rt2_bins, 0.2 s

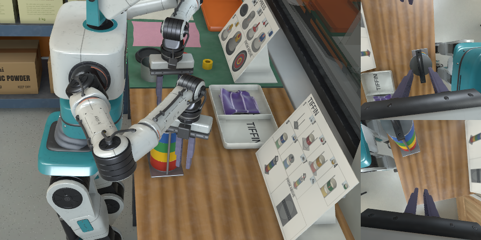R 321 -300 217, 0 0 -100, 95 -30 0, 18. L 283 -66 259, 0 0 -100, -99 -12 0, 50. Base. Camera 188 -1411 1222, 8 79 -61, 100 -5 7

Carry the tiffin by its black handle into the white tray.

0 128 128 128 128 128 128 219 128 128 122 128 128 128 156 128 128 128
